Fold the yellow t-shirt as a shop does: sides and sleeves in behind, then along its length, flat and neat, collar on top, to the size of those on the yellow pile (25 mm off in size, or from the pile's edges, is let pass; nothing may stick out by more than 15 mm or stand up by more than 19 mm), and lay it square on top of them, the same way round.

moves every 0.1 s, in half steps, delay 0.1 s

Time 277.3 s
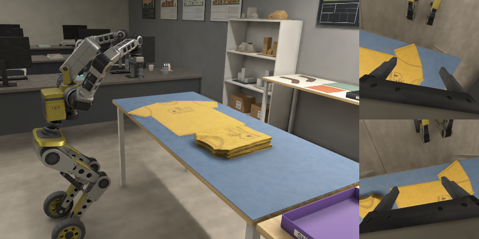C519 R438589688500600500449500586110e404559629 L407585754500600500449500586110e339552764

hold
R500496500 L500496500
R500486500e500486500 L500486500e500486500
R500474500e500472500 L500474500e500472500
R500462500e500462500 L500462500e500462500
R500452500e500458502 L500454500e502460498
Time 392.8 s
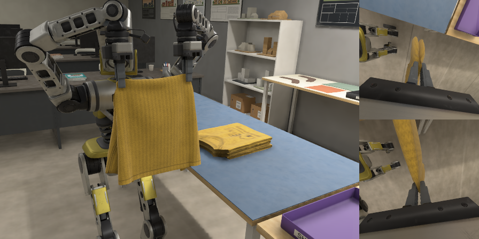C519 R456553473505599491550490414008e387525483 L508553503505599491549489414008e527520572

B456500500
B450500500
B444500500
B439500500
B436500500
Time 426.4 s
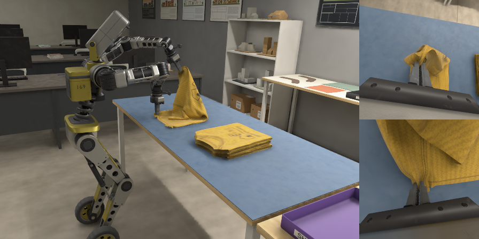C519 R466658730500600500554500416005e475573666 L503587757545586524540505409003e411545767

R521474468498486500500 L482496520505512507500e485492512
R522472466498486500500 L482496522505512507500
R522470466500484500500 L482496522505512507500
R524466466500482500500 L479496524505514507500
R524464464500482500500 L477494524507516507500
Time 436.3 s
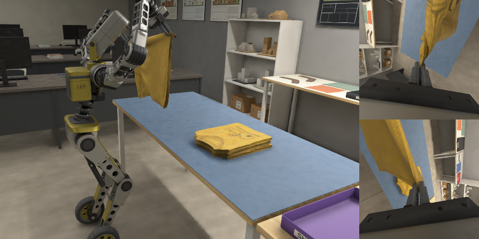C519 R487522639559574532565433535005e453541580 L409544784556578530432563463003e336554792

R448506474505500488500 L448512474508500485500e477546506
R450512475505502490500 L450516475508500485500e475550505
R454516477505500490500 L454522477507500487500e476546501
R466518482503500492500 L466524482507500491500
R477520488 L477528490503500494500
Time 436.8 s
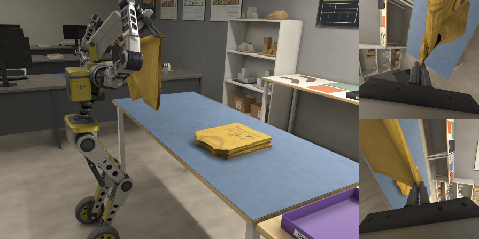C519 R474524633566566536558425531005e449547573 L397547777566567535441575469003e329566793

R488526495 L488532495
R494530497 L494538497
R496534498 L496540498
R496536498 L496540498
R498536500e511530493 L498540500
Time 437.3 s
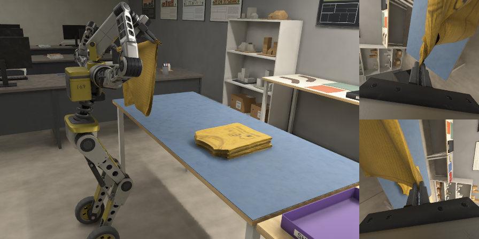C519 R471532631567565536557424531005e449553570 L393556776568565536443576469003e325575792

R500534500e511528495 L498538500
R500530500e507524495 L500534500
R498522500e505520494 L500526500
R500514498 L498516500
hold
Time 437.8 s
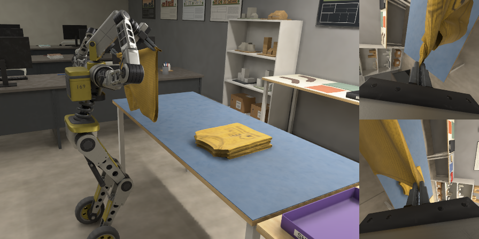C519 R470540631567565536557424531005e451560568 L393566775568565536443576469003e321583790

hold
hold
hold
hold
hold
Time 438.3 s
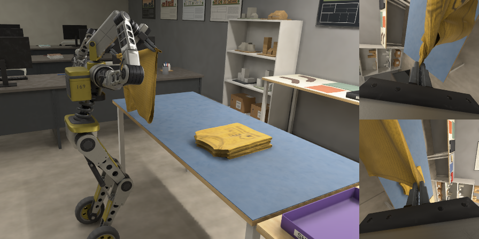C519 R470541631567565536557424531005e451560568 L393566775568565535443576469003e320584790

hold
hold
hold
hold
hold
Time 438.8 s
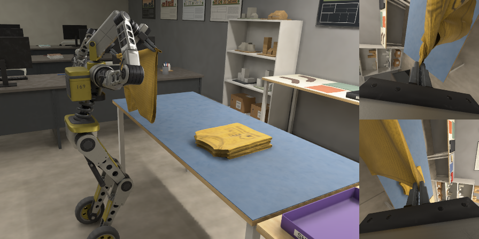C519 R470541631567565536557424531005e451560568 L393566775568565535443576469003e320584790

hold
R508504505 L510506505
R517510508500500502500 L517512510500498502500
R523514510498500504500 L523518512500500504500
R525514513498500504500 L525518515500500504500
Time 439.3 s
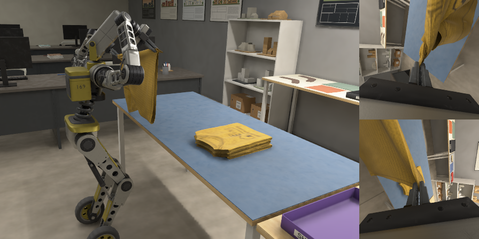C519 R472542632567565536557424531005e451561568 L394568776567565536443576469003e320584790

R529516515498500504500 L526520517497500506500
R533520516498500504500 L530522517497500506500
R536522518497502506500 L534526518498500504500
R538524520497502506500 L538528520497500506500
R540526520495500506500 L540528522497500506500
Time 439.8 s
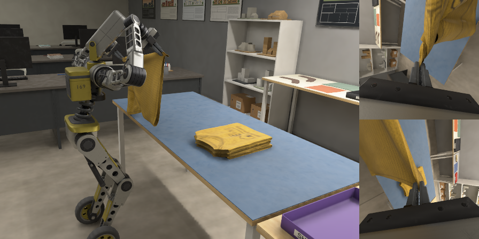C519 R480547636563569534561428533005e453562569 L402574780564569534439572467003e321583790

R544528523495500506500 L544528523497500506500
R548528523497500506500 L546530525497500506500
R550530525495500506500 L549532527497500508500
R551532528495500508500 L551534528497500508500
R553534528495500508500 L553534528497500508500
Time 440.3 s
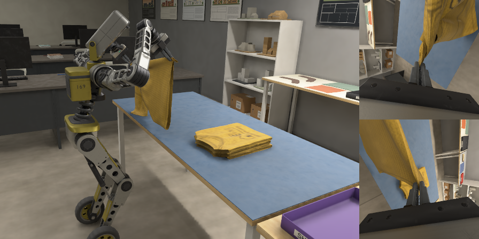C519 R492554642559574532565433535005e457562572 L414581787559574531434567465003e325578792

R555536528495500508500 L553536530495500508500
R555538528495500508500 L553540530495500508500
R555542530495500508500 L555544530497498510500
R555546530495500508500 L555546530497498512500
R555550528495500510500 L557550530495500512500
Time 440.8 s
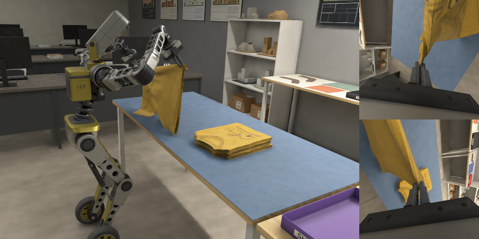C519 R507564650553580528570440538005e462561577 L429592795553580528429560462003e335573796

R555552528495500510500 L557552530493500511500
R555552528495500508500 L555554530495500512500
R557556530495500508500 L555560532495500512500
R555556530497500506500 L555558530495500508500e552492505
R553556528498502504500 L551556528497500506500
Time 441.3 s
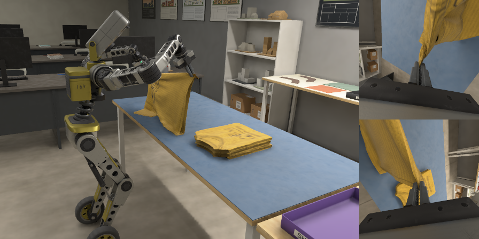C519 R522578658546585525575448541005e469561585 L444606803543587523423549459003e349570799

R553558528 L549556527
R553560530 L549558527
R551558528e519508528 L548556525
R552558526e517508528 L544556525
R550558525502498498500e519512530 L542558523
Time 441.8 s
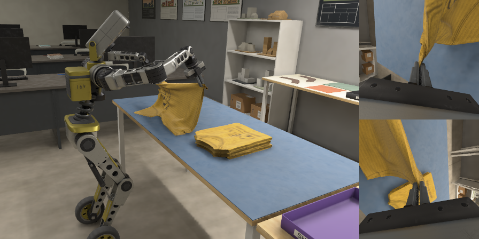C519 R536594666544587523576450541005e475563593 L458621810541589522422547458003e363571800

R550560525502500496500 L542558523
R548560523 L540554522
R546558523500500496500 L536552520
R544556523 L534548518
R542556523502500496500 L532546518
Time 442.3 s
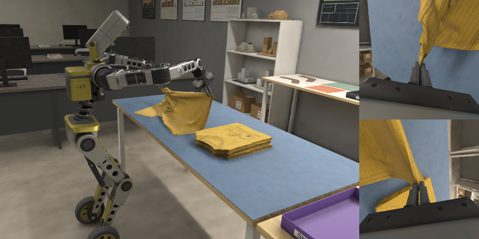C519 R549610673546585525575448540005e480568602 L469636816541588522422547458003e375575799

R540554520502500496500 L528542517
R538552518502500496500 L527540515
R536550518 L525536513
R534548518500500496500 L521532512
R533544516501500494500 L519528512
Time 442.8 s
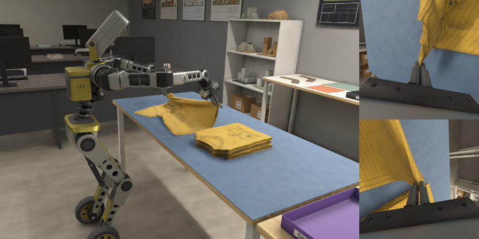C519 R560624678548584526574445539005e484574611 L477648820541588522422547458003e385581796

R531542513 L517526510
R527538513502500496500 L515524508
R523534512 L511522507
R521530508 L509516507
R517526508500500498500 L510514505
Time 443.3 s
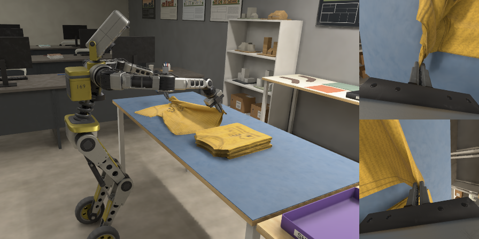C519 R568635682551582527572442539005e486581620 L481655823541588522422547458003e391586793

R510516505
R504506500500500498500
L500500500
hold
hold
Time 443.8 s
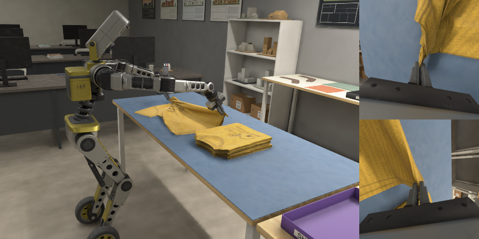C519 R570639683552581528571441538005e486583624 L482656823541588522422547458003e393588792

hold
R504508502
R510520505500500498500
R513530507502500496500
R513534507502500496500
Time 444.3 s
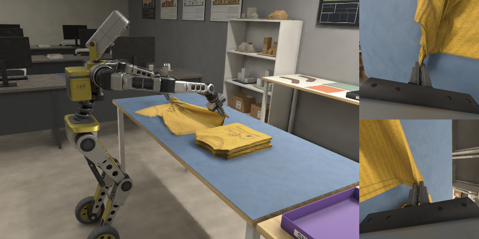C519 R571642684552580528571441538005e486585625 L482657823541588522422547458003e393588792

R513530505
R512524505500500498520 L500500502500500500527
R506514503
hold
hold
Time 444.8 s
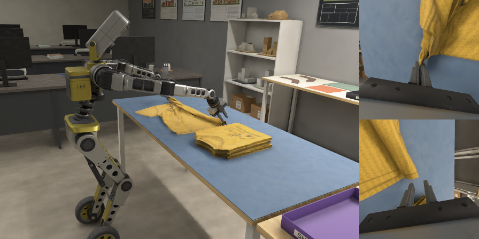C519 R574648685554579529570439538025e485590630 L482657824541588522422547458003e393588792

L500500498
hold
R500500500500500498520 L500498500500500500520
L498490500498500502500
R500498500500500500513 L496484498498500504500
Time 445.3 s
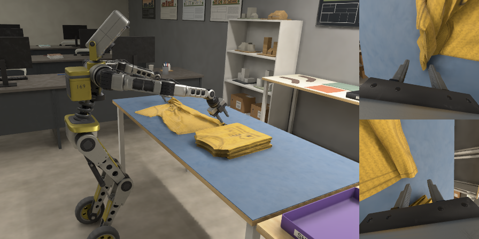C519 R574648685555579529569438538045e485590630 L482656824541588522422547458050e393588792

R496494500 L496488498
R494488499 L498496498
R492482495500500504500 L498494498500500502500
R492476495497500506504 L496486498498500504505
R490470495495500508500 L496480498498500504500
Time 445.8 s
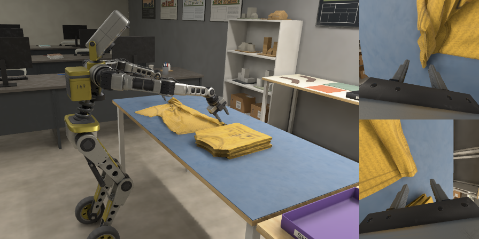C519 R573645684553580528570440538059e486588628 L481653823539590521421544458050e393586792

R487466495495500510500 L494476497497500506504
R481466490495500512500 L492472495497500508500
R477466488493500513500 L491472493495500508500
R469466485492500515500 L491470493495500508500
R462466482492500517500 L489470493495500510500
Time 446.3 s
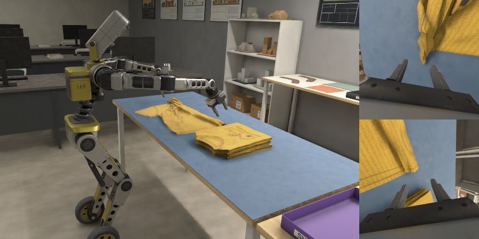C519 R568636682545586524576449541059e486582626 L479646822534592518419538456058e393582792

R454466479490500517500 L487468487495500512500
R448466478490500517500 L486468482493500511500
R440470476490500519500 L486468478493500511500
R436476473490500521500e493470469 L487468472495500513500e505474494
R436484473490500519500 L487470466495500513500e509474495
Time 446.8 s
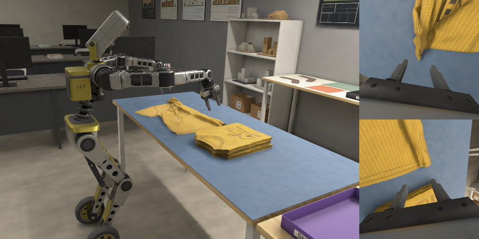C519 R554627676530594516583466545059e485575618 L476637817524596513415527454058e393578792

R438490473490500519500 L486474464493500513500
R438498475490500519500 L485480466493500513500
R440502476492500517500 L487484466493500513500
R442506476492500515500 L487490466493500511500
R446508478492500515500 L487494466495500512500
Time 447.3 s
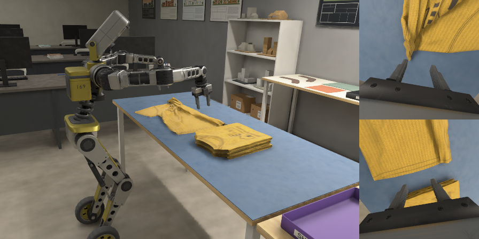C519 R537625669514599508587484547059e483570610 L472631808512599506413513453058e395572791

R450510481493500513500 L487496470495500512500
R454512479495500512500 L489496471495500510500
R458512481495500510500 L491496475495500508500
R461512484495500510500 L492498477495500508500
R469512489495500508500 L494500481495500506500
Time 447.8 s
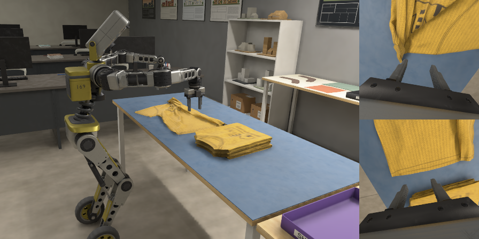C519 R524628663504600502588496548059e481571603 L469630800503600502412504453058e396571790

R477512490497500506500 L494500485497500506500
R487506495 L495500491
R494502497500500502500
hold
hold
R502512504500502500500 L502512500500502500500
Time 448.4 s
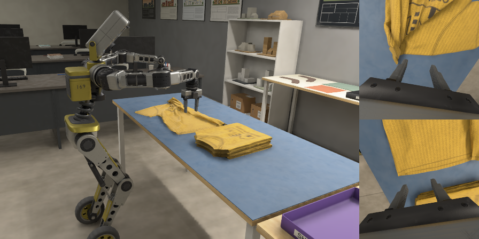C519 R520630661500600500588500548059e480572601 L468630797500600500412500453058e397571790

R501528508 L504528500500506500500
R501544510500504500500 L506544499500510500500
R501554512500504500500 L506554499500510500500
R499560514500504500500e508514519 L506562499500512500500
R498564516500506500500 L506564499500512500500
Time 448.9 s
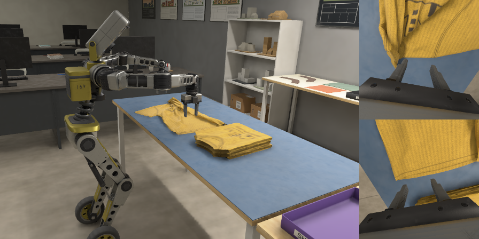C519 R520639664500600500589500545059e481575603 L469639797500600500409500458058e398575789

R500560516500506500500 L506562499500512500500
R501560514500504500500 L506558499500512500500
R501552512500504498500 L504552500500510500500
R499542510500504498500 L504544500500508498500
R500532504 L502534498
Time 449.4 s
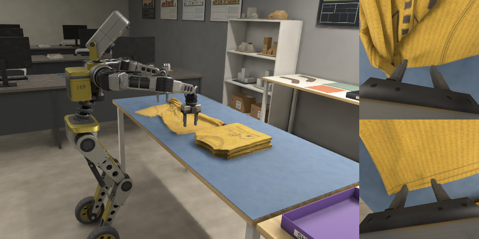C519 R520655668500600500591500541059e483581609 L471655797499600500405499468058e401584787

R500526502 L500524500500502500500
R500518500 L500518500
R500514500 L500514500
R500510500 L500510500
R500506500 L500506500
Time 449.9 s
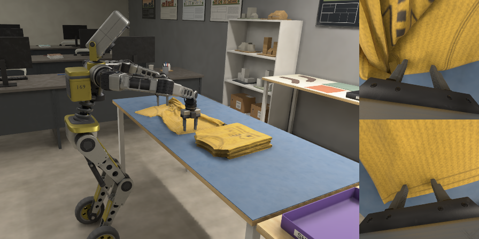C519 R520662668500600500592500540059e484584610 L471662797500600500404500471058e402587786

hold
hold
R500506500500500502490 L500506500500500500493
R500506500500500502490
R500504500500500500500
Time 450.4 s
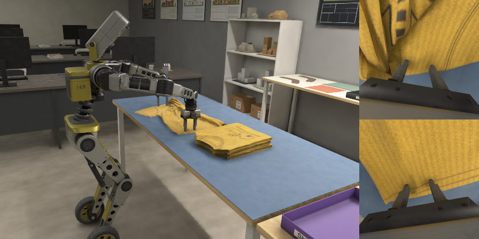C519 R520662668500600500592500540050e484584610 L471662797500600500404500471052e403588786

R498504500500500500503
R500506500500500500497 L500506500500500500494
hold
hold
hold
R498504498500500502492 L500506500500500502493
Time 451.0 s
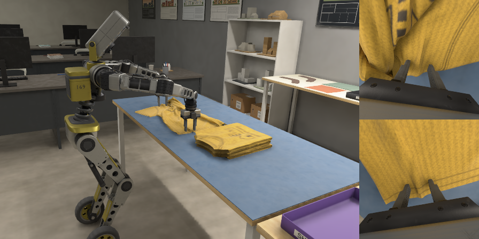C519 R520662668500600500592500540047e484584610 L471662797500600500404500471046e403588786

hold
R500506500500500500500
hold
R500504498500500500495 L498506500500500500495
hold
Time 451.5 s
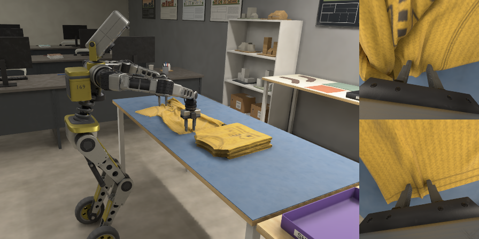C519 R520662668500600500592500540039e484584610 L471662797500600500404500471039e403588786

hold
hold
R500506500500500500493 L500506500500500500493
hold
hold
